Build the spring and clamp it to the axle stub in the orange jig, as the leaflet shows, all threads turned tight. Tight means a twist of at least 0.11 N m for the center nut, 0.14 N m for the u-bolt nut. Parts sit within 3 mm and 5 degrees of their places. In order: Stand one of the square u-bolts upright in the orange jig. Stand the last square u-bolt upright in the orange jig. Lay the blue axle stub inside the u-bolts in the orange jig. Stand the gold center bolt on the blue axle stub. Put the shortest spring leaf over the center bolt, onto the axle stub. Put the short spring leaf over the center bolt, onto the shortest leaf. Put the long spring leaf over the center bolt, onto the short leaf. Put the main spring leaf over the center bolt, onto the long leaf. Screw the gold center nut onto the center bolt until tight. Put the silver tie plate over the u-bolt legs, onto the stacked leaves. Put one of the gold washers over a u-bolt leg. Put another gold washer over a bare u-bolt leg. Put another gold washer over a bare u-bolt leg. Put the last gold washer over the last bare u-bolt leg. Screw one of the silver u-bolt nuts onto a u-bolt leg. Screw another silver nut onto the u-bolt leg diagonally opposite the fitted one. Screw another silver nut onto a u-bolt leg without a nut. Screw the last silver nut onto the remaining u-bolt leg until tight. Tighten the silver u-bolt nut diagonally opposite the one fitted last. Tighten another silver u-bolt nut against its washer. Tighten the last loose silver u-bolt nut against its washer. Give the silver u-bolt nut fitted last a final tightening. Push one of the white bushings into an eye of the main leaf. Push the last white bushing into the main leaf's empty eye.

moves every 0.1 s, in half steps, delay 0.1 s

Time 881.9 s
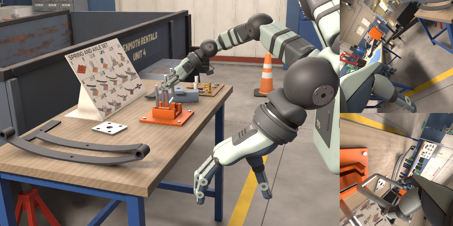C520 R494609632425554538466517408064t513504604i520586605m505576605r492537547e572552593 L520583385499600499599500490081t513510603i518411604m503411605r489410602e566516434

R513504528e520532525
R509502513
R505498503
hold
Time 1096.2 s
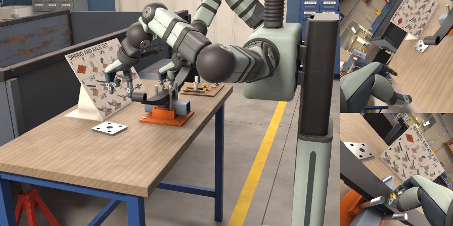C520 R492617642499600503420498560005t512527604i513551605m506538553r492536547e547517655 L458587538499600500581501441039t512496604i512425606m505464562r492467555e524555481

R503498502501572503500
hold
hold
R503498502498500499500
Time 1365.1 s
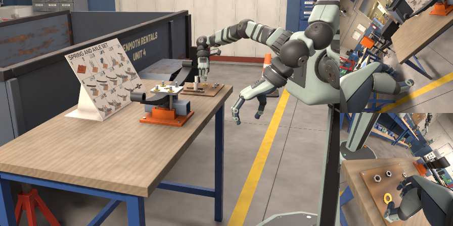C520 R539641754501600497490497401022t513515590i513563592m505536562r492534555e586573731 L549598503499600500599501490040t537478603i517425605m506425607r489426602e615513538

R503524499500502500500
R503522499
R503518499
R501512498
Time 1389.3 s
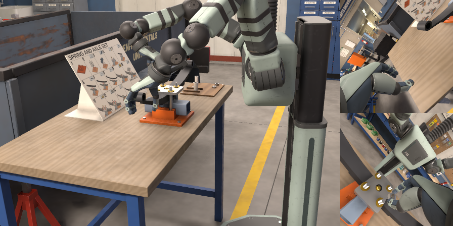C520 R483602638505600499593495465006t512526604i513553605m506538552r491536546e519544676 L477598526499600500594501465040t537478603i517425605m506425607r489426602e549513544

hold
hold
hold
hold
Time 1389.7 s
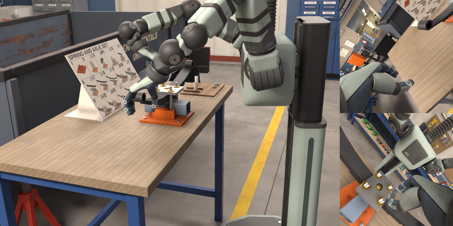C520 R482602638505600499593495465006t512526604i513553605m506538552r491536546e519544676 L476598526499600500594501465040t537478603i517425605m506425607r489426602e549513544

R504510500
R507520500
R509522501
R506516502500498500500
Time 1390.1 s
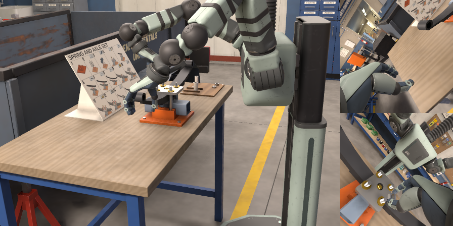C520 R482604638505600499593495465006t512526604i513553605m506538552r491536546e519544675 L476598526499600500594501465040t537478603i517425605m506425607r489426602e549513544

R503508502
R503504499
hold
hold
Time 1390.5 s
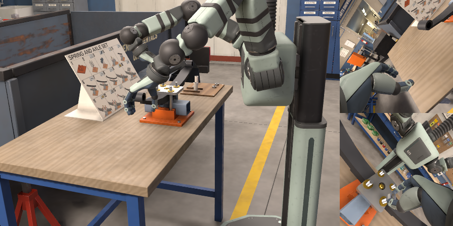C520 R483606638505600499594495465006t512526604i513553605m506538552r491536546e519544675 L476598526499600500594501465040t537478603i517425605m506425607r489426602e549513544

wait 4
R502498504
R504500505
R504500505
hold
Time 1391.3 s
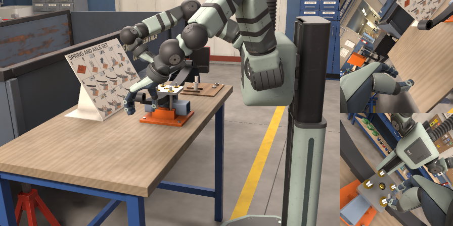C520 R483607638505600499594495465006t512526604i513553605m506538552r491536546e519544675 L476598526499600500594501465040t537478603i517425605m506425607r489426602e549513544

hold
R500506500
R498514499
R498518499498502499500
R501518503
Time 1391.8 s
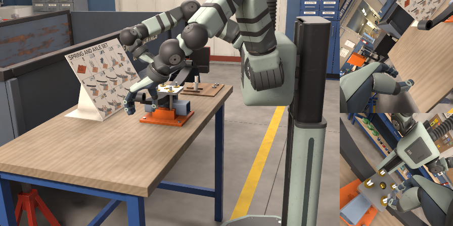C520 R483608638505600499594495465006t512526604i513553605m506538552r491536546e518545674 L476598526499600500594501465040t537478603i517425605m506425607r489426602e549513544

R502518504500500500500
R503516502
hold
R503504502t503510497
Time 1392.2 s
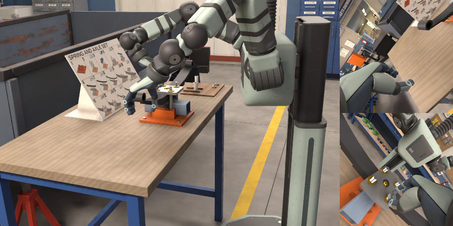C520 R482612638506600499594494465006t512527604i513553605m506538552r491536546e517546673 L476598526499600500594501465040t537478603i517425605m506425607r489426602e549513544

hold
hold
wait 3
R503502502499544502500t503515495i503486495r500500501
R504502500499588502500t503516495i503484495
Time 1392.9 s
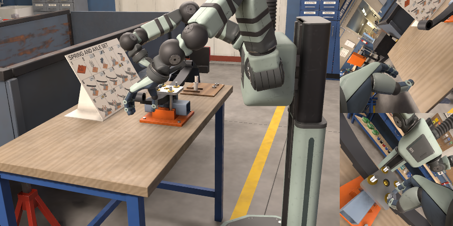C520 R482612638505600499594495465006t512527604i513553605m506538552r491536546e517547673 L476598526499600500594501465040t537478603i517425605m506425607r489426602e549513544

R506500502499608502500
R504500500500610500500t502517494
R504502500498610499500t503517494
R503502502498610499500e564450541
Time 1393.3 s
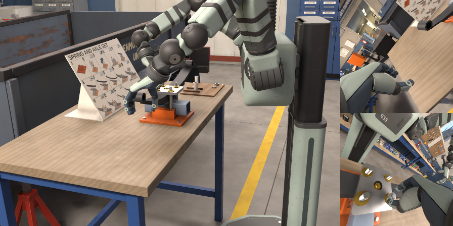C520 R482612637503600497549496413006t512527604i514552605m506538552r491536547e526536683 L476598527499600500594501465040t537478603i517425605m506425607r489426602e549513544

R503502502500610500500t504517494
R503502499500610500500
R503502499500610500500
R503502499501608498500
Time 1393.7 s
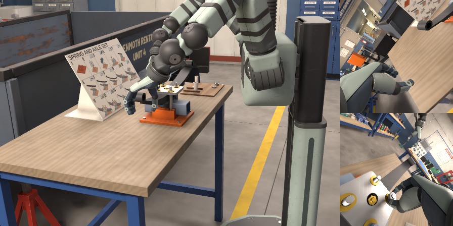C520 R483613637500600496462496408006t512527604i514553605m506538552r491536547e540525688 L476598527499600500594501465040t537478603i517425605m506425607r489426602e549513544

R503502499501608498500
R503502499502608501500
R503502499502610501500e523472394
R503502499501610498500e511486386
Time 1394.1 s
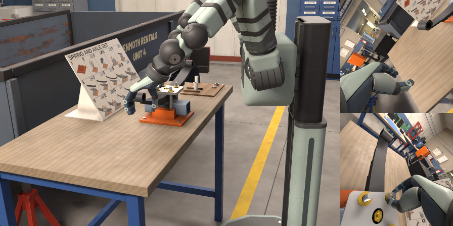C520 R483613638498600499408497462006t512527604i514553605m506538552r491536547e549516677 L476598526499600500594501465040t537478603i517425605m506425607r489426602e548513544

R502502501501610498500e498502389
R502504501502610501500e471520415
R502504501502610501500e440538445
R502502501500604500500t504517494e437544450
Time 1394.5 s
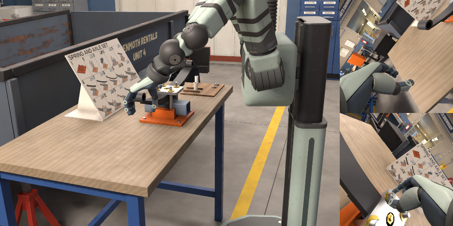C520 R483613638498600501405497530006t513527604i514553605m506538552r491536547e549516656 L476598526499600500594501465040t537478603i517425605m506425607r489426602e548513544

R504502500498566499500
R506504499500526500500
hold
R504502500
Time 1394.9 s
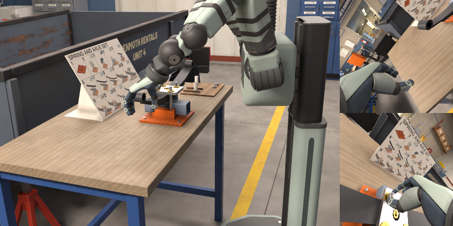C520 R482613638497600503431496572006t514527604i514553605m506538552r491536547e541521649 L476598526499600500594501465040t537478603i517425605m506425607r489426602e548513544

R503502499499500497500t502513496i501488496
Rt500504499i500496499
R503500499498498499500t499500500i500501500
R503498499498492499500t500499500
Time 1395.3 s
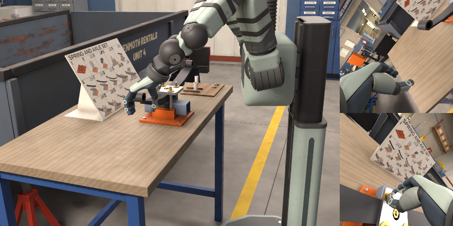C520 R482613638498600503431496572007t514526604i514553605m506538552r491536547e541522649 L476598526499600500594501465040t537478603i517425605m506425607r489426602e549513544

R504496500500482500500i500501500
R503492502500446500500t500499500
R503490502500406500500t500497500i500502500
R504492505498388499500t500496500i501503500
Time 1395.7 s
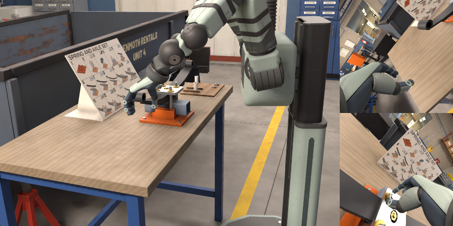C520 R482612637498600502413497549010t514524604i514556605m506538552r491536547e543519654 L476598526499600500594501465040t537478603i517425605m506425607r489426602e549513544

R504498505498388499500i501503500e505510651
R502500501499390502500i500502500m500500501r500500501
R500500500499390502500m500499505r500499504
R502500501500388500500t499499500i498500500m500498506r501498505
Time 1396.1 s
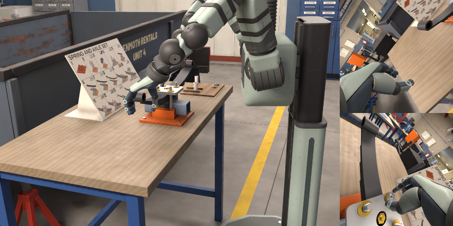C520 R483611637498600499405498470015t514521604i514559605m506538553r491536548e546520683 L476598527499600500594501465040t537478603i517425605m506425607r489426602e549513544

R502500501500384500500i499500500m500499506r501498506
R502498501499382502500t499499500m500500505
R501498503499380502500m500500504r500500503
R501500503499380502500m500500502
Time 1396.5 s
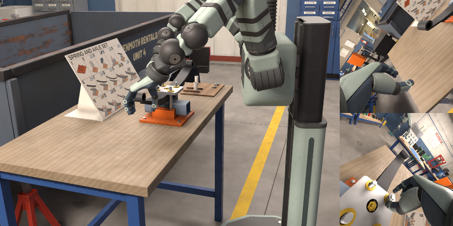C520 R483611637500600497459497409015t513520604i513559605m506536560r492534554e542531701 L476598527499600500594501465040t537478603i517425605m506425607r489426602e549513544

R502502501499382502500m500500502
R503504499499382502500
R503506499500382500500
R503504499500412500500
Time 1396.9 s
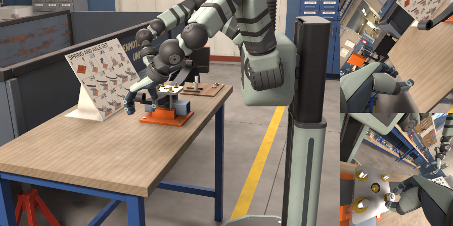C520 R482612637502600496543495410015t513520604i513559605m506536562r492534555e530537693 L476598527499600500594501465040t537478603i517425605m506425607r489426602e549513544

R504502500500454500500
R505500503500484500500
hold
hold
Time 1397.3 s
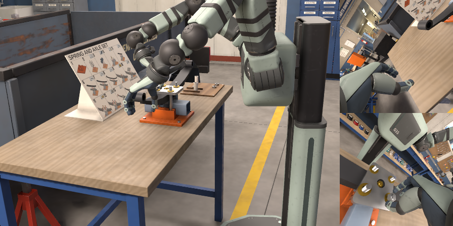C520 R482613637504600497569495428015t513520604i513559605m506536562r492534555e524540683 L476598526499600500594501465040t537478603i517425605m506425607r489426602e549513544

hold
hold
hold
R503500499502494501500t500502500i500498500
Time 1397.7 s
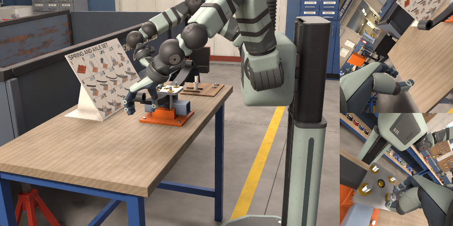C520 R482613637504600497569495428015t513520604i513559605m506536562r492534555e524540683 L476598526499600500594501465040t537478603i517425605m506425607r489426602e549513544

R501500498502490501500t500504500i500495500
R501500498502492501500
Rt500504500i500495500
R502498501500500500500t500503500i500495500
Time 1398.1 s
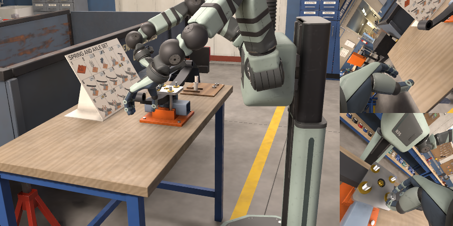C520 R482613637503600498573496431010t513523604i513555605m506536562r492534555e523540681 L476598526499600500594501465040t537478603i517425605m506425607r489426602e549513544

R502498501500504500500t500503500i500495500
R503498502500510500500t500503499i500495498
R503500502500522500500t501510497i502489496m500500498r500500498
R503500502500556500500t502517494i503484493m500500497
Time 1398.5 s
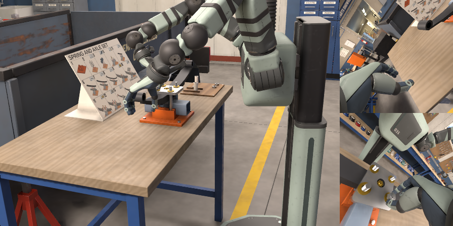C520 R482613637503600498570496429008t513524605i513552606m506536562r492534555e523540682 L476598526499600500594501465040t537478603i517425605m506425607r489426602e549513544

R503498502499588502500t502518494i503484494r500500498
R505498503499602502500t502518494i502484494m500500497r500500498e552484578
R503498502500604500500t503518494m500500497r500500498
R503498502500604500500r500500498
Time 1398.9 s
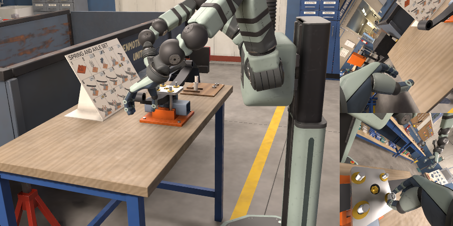C520 R483613637502600497513497401006t511525604i513551605m506537559r492534552e531536694 L476598526499600500594501465040t537478603i517425605m506425607r489426602e549513544

R503498499499604502500m500500497r500500498
R503500499499606502500
R503500499500606500500t504517494m500500497r500500498
R504498498502604501500
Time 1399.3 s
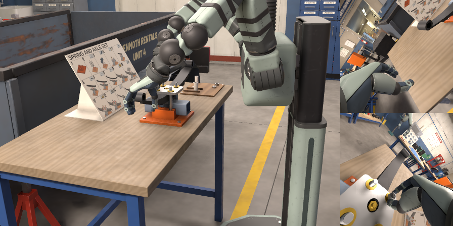C520 R483613637499600497448497414006t511526604i513551605m506537556r492534550e542531701 L476598527499600500594501465040t537478603i517425605m506425607r489426602e549513544

R504498498502604501500
R504498498502606501500i503483493m500501498r500501498
R504498498502606501500
R502498497502606501500e490480356
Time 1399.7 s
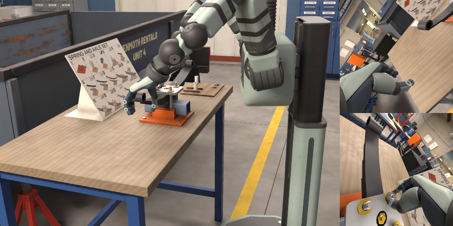C520 R483613638498600500401498484006t512526604i513552605m506537553r492535548e545521685 L476598527499600500594501465040t537478603i517425605m506425607r489426602e549513544

R501498498500606500500
R501498498500606500500
R501498498502600501500
R502498497502564501500
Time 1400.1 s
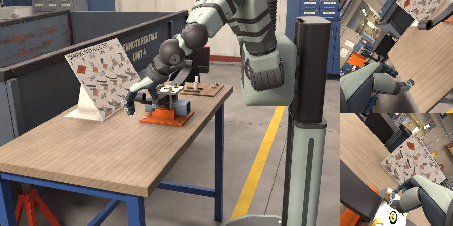C520 R482613638498600503418497557006t512526604i513552605m506538553r492535547e543520658 L476598526499600500594501465040t537478603i517425605m506425607r489426602e549513544

R504500498500524500500
R503498499t505517495r500501499
hold
Rt503513496i502487496
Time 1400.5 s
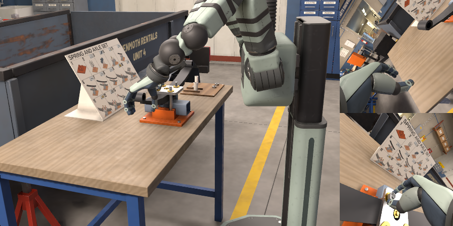C520 R482613638498600503430496571006t512526604i513552605m506538553r492536547e541522649 L476598527499600500594501465040t537478603i517425605m506425607r489426602e549513544

Rt500505499i500496499r500500501
R503496499500498500500t499500500i500501500r500499501
R502494501500494500500t499499500
R502494501500482500500t500499499
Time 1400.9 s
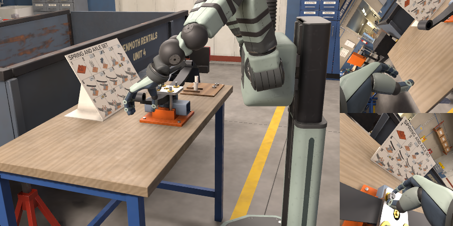C520 R482613637498600504429496571008t512525604i513554606m506538553r492536547e541522649 L476598526499600500594501465040t537478603i517425605m506425607r489426602e549513544

R503492502498444499500t500499499i500500499
R503492502498406499500t500497500i500502500
R504494505498390499500t500496500i500504500
R504498505500388500500
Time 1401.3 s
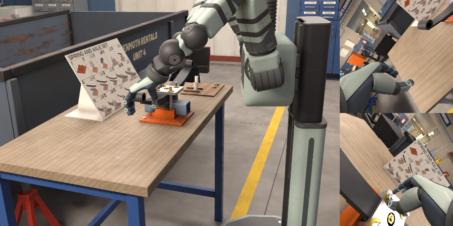C520 R482611637498600502404497529011t512523604i513555605m506538553r492535548e544518660 L476598526499600500594501465040t537478603i517425605m506425607r489426602e549513544

R503498502500390500500m500500501r500500501e498530651
R502500501500390500500m500499505r500499504
R502500501500388500500t501499501m500498506r500499505
R501500503500384500500m500499506r500499505
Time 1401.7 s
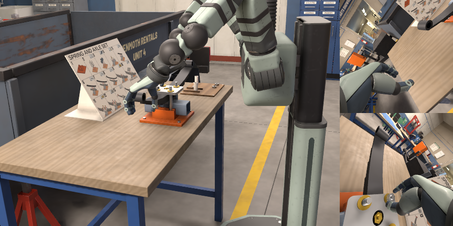C520 R483612637498600499413498451015t512520604i513559605m506537555r492535550e545523691 L476598526499600500594501465040t537478603i517425605m506425607r489426602e549513544

R502498501500382500500m499500505r500499504
R502498501499380502500
R502500501499380502500r500500502
R502502501500382500500m500500502
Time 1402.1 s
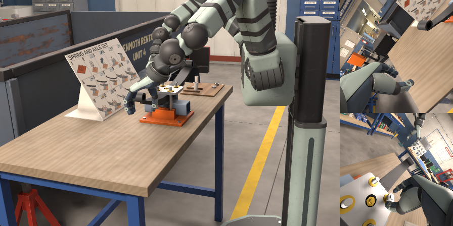C520 R483611637500600497470497405015t513519605i513559605m505536561r492534554e540533701 L476598527499600500594501465040t537478603i517425605m506425607r489426602e549513544

R503504499501382498500
R503506499501382498500
R504504500500412500500
R503502502500454500500
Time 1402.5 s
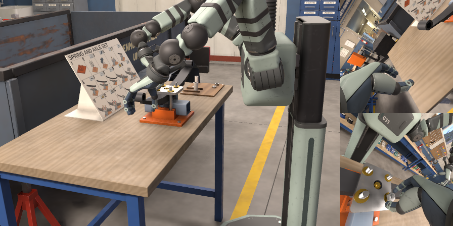C520 R482612637503600498560496420015t513519605i513559605m505536562r492534555e526538687 L476598526499600500594501465040t537478603i517425605m506425607r489426602e549513544

R505500503500484500500
hold
R503498502500500500500
hold
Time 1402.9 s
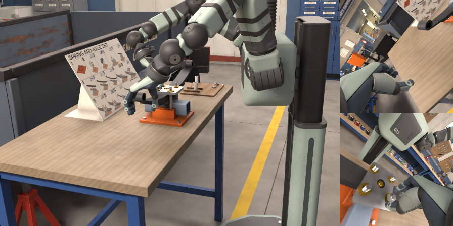C520 R483613637503600498570496428015t513519605i513559605m505536563r492534555e524539682 L476598526499600500594501465040t537478603i517425605m506425607r489426602e549513544

hold
hold
R502500501500496500500t500502500i500499500
R501502503498492499500t500505500i500496500
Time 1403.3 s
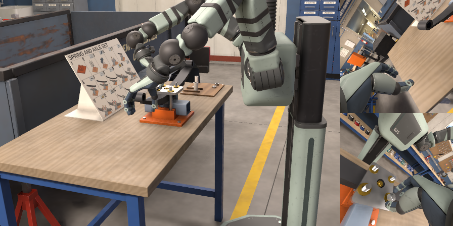C520 R482613637503600498570496428015t513519605i513559605m505536563r492534555e524539682 L476598526499600500594501465040t537478603i517425605m506425607r489426602e549513544

R501502503498492499500t500506500i500495500
Rt500505500i500495500
R502500501500502500500t500505500i500495500
R503500499500504500500t500503500i500494500
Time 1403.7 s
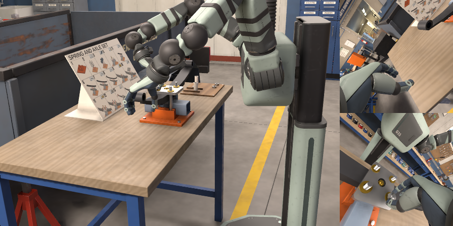C520 R482613637504600497573495432008t513525605i513555606m505536563r492534555e523540682 L476598526499600500594501465040t537478603i517425605m506425607r489426602e549513544

R503498499500510500500t500505499i500495499
R502498501500522500500t501512496i502489496m500500498r500500498
R503500502500556500500t502519493i503484493m500500497
R503500502500586500500t502519493i503483493r500500497
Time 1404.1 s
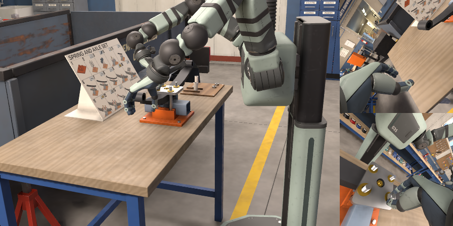C520 R482613637504600497567495426007t512525605i513553606m505536562r492534555e523540684 L476598526499600500594501465040t537478603i517425605m506425607r489426602e549513544

R503498502502602501500t503521493i503483494m500500497e553482577
R504498500502604501500t503520493m500500497r500500498
R504498500499604502500i503482493r500500498
R503498499499606502500t504519493m500500497r500500498
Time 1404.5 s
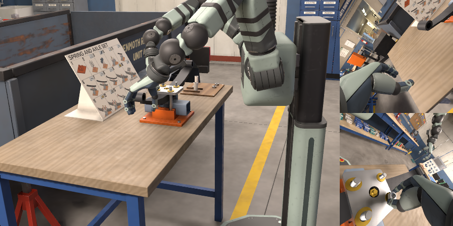C520 R482613637501600497494497400005t511527604i515553606m505536558r492534552e534536698 L476598527499600500594501465040t537478603i517425605m506425607r489426602e549513544

R503498499500606500500
R501500498500606500500t505519493m500500497r500500498
R501500498502604501500
R501498498502604501500
